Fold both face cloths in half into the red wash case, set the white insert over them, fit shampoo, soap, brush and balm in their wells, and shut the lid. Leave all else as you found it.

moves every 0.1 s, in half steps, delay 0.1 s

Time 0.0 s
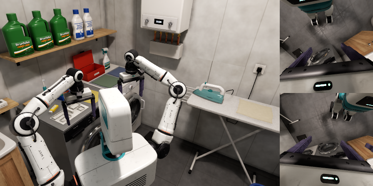C530 R490651489500600500416500446128e550618461 L424663450500600500416500446128e394617385

hold
R500496500 L500496500
R500482500e500482500 L500482500e500482500
R500466500e500464500 L500466500e500464500
R501454498e498456499 L500454500e500456500
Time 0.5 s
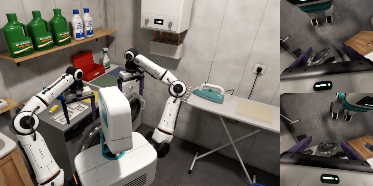C530 R490648489500600500416500446128e550617461 L424660451500600500416500446128e394616385

R500448500e494456498 L500448500e504458501
R500454500e496458499 L500454500e502460501
R500460500e500460500 L500460500e500460500
R500462500e502460501 L500462500e498460499
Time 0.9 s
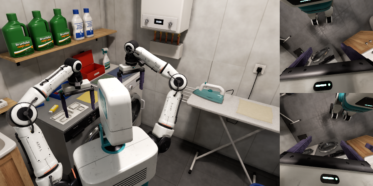C530 R490638489500600500416500446128e549607460 L424650450500600500416500446128e395606385

R500460500e500460500 L500460500e500460500
R500462500e502462501 L500462500e500460500
R500472500e506464502 L500472500e496462499
Re506480502 Le496478499
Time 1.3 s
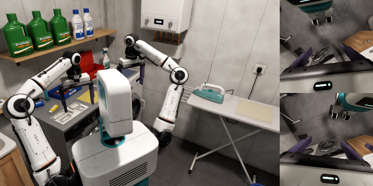C530 R490629489500600500416500446128e549598460 L424642450500600500416500446128e395597385

hold
hold
hold
hold
L480514492505496504460
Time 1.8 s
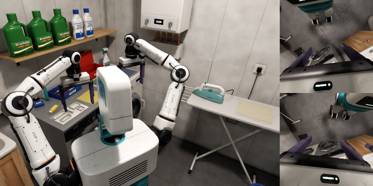C530 R490629489500600500416500446128e550596461 L424641450500600500416500446128e394595385

L452530485512494510460
L430542476517490514460
L418550473518488516500e437520434
L413554471520486517460e435526432
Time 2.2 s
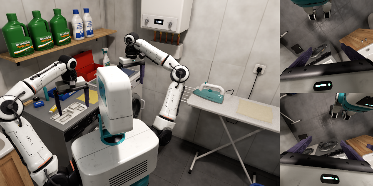C530 R490629489500600500416500446128e550596461 L415647447494599508419499442118e387595376

L413556471520486517480e442530430
L413554469519488519500e441544435
L411554468521488519500e442552436
L413552471519486519500e445558441
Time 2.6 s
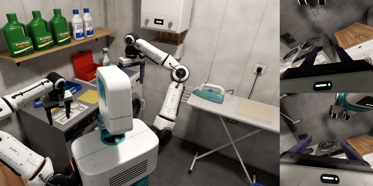C530 R490629489500600500416500446128e550596461 L396659441479595522425499434076e373603361

L419550471518488516500e451562449
L434540477515490513500
L455526484510492509500
L478514491505496506500
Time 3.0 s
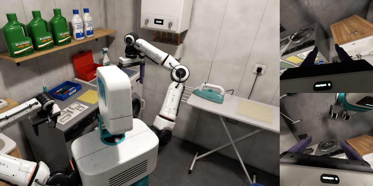C530 R490629489500600500416500446128e550596461 L379670435466588533431500427076e363616349

hold
hold
hold
hold
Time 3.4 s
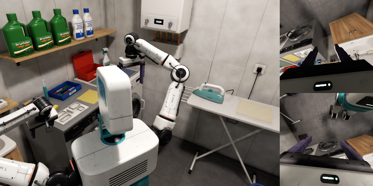C530 R490629489500600500416500446128e550596461 L376672434463587534432500426076e362618346

R500500500499502502500
R499500502499506504500
R499502502500510506500 L500500500
R499502504500516508500
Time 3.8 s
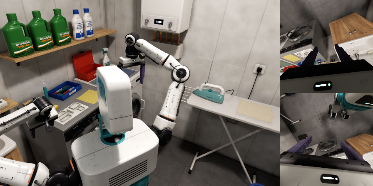C530 R489629489498600500414498449128e551596461 L376672434463587534432500426076e362618347

R499502504499520510500
R496502505498524514500e520504489
R496502505495528515500
R496502505494532519500
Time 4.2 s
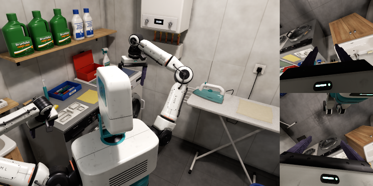C530 R489630490489599499407490464128e555597459 L376672434463587534432500426076e362618347

R496502507493536521500e535508490
R493502508488538524500e536510486
R491500508485542527500e537514489
R489498509483546528500e542518488
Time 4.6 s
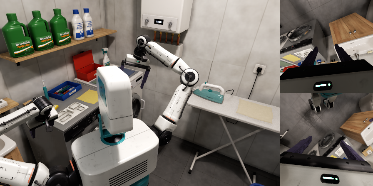C530 R488630491472596498404472492128e562599457 L376672434463587534432500426076e362618347

R489494509480550531500e543520488
R489492509475552534500e545526489
R486490510468552534500e545530489
R483488514463552537500e543532490
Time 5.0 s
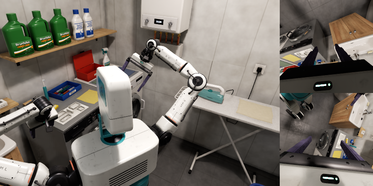C530 R485629493449586497419453534128e571604455 L376672434463587534432500426076e362618347

R483484514458554539500e545536491
R485480514450554541500e547542491
R485476516443552543500e544546495
R484472518438550546500e541550496
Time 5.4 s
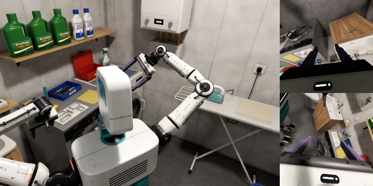C530 R481625497424565496457454578128e581611453 L376672434463587534432500426076e362618347

R484470518431546546500
R488468519423542547500
R488466524416536549500
R490464526409530549500e527564513
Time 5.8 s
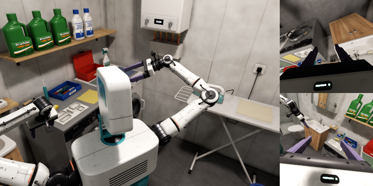C530 R478618501405532499498499600128e590623452 L376672434463587534432500426076e362618346

R490466531400524551500e523572520
R491468535393516555500e516580528
R489472541386508557500e508586536
R483480547380498557500e496590545
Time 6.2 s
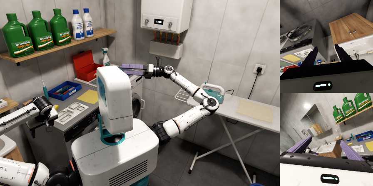C530 R476611508400493504498571571128e595638456 L376672434463587534432500426076e362618346

R469492547378486556500e482592559
R450504541382476549500e462592568
R428516530389470539500e448580574
R407526515394466530500e436560572
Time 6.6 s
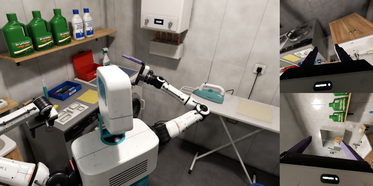C530 R467610518408463513462591486128e590658469 L376672434463587534432500426076e362618346

R385532493397462520500e423544572
R370542480398462510500e415528570
R369548470406466498500
R377554464418474487500
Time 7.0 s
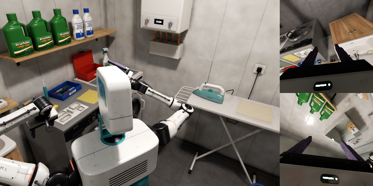C530 R441618516408464517467546417128e573669485 L376672434463587534433500426076e362618347

R392556464429482478500e431470541
R408560467439490473500e435452532
R427564473447498467500e448444526
R443568474453502462500e453438517 Le499502502
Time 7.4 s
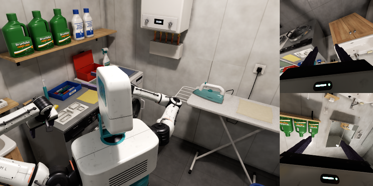C530 R418631508402489518482501402128e556664494 L376672434463587534433500426076e362618347

R456572474460506460500e457434512
R470572476466510460500e458432506
R484574478471512459500e462434501
R497572482475516459500e466432496
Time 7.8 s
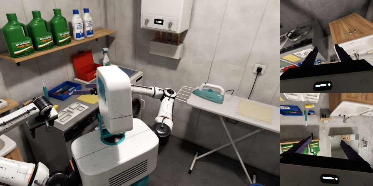C530 R409647502405524522473479406128e546650497 L376672434463587534433500426076e362618347

R510566487479518460500e467436492
R521560492483520461500e473436487
R532554497484522464500e476438484
R540546500488524465500e478444483
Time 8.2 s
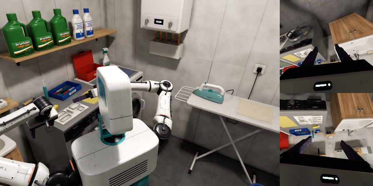C530 R412661500421554528453476415128e539636495 L376672434463587534433500426076e362618347

R545540504491524468500e479446479
R546532506494524471500e482448478
R548524509498524474500e484454478
R548518509497524476500e486460479
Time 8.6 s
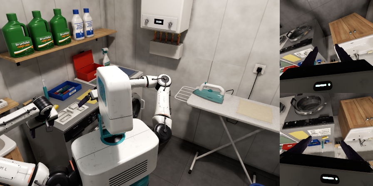C530 R422669501441572538433484427128e536624491 L376672434463587534432500426076e362618347

R546514508498522479500e489464480
R544508507500518481500e491468481
R539504508500516485500e493472481
R532502506500514487500e494478486
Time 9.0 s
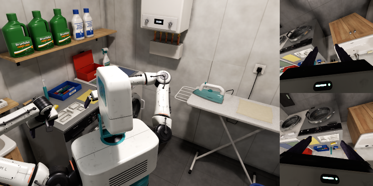C530 R432672502459580545421494439128e533616487 L376672434463587534432500426076e362618347

R525502506501512490500e493482487
R520500504500510494500
R512500502499506496500
hold
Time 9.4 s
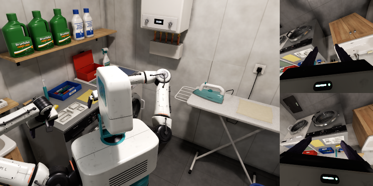C530 R437672503468582548416499446128e533613484 L376672434463587534432500426076e362618347

hold
hold
B502500498
B506500493
B512500487
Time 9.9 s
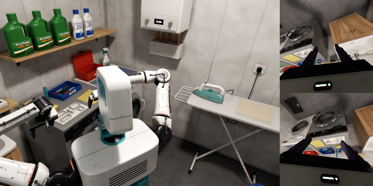C530 R438672504469582548416500446128e532612484 L376672434463587534432500426076e361618347

B518500480
B524499474
R501502503 B529499468
B535499462
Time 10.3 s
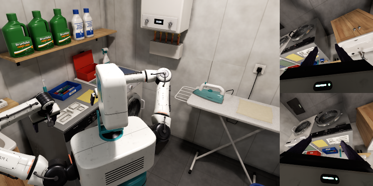C530 R441672512472582550413500451128e535612487 L375672446465587536428500430076e356618360

L501500503 B540499455
B545498450
R502500501 B549497445
R502500501 B553497441
